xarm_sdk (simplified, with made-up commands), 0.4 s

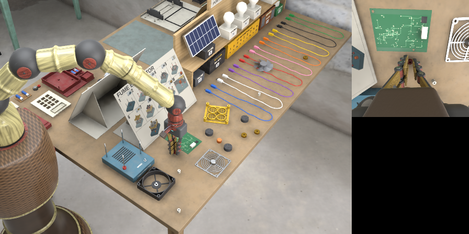R 649 -333 821, 0 0 -100, 31 -95 0, 12. Base. Camera -102 -1406 2323, 41 58 -70, 82 -58 0
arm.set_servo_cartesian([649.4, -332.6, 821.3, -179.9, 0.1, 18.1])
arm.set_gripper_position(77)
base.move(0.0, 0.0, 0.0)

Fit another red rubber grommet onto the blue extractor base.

arm.set_servo_cartesian([634.5, -326.1, 869.8, -179.9, 0.1, 18.1])
arm.set_gripper_position(1)
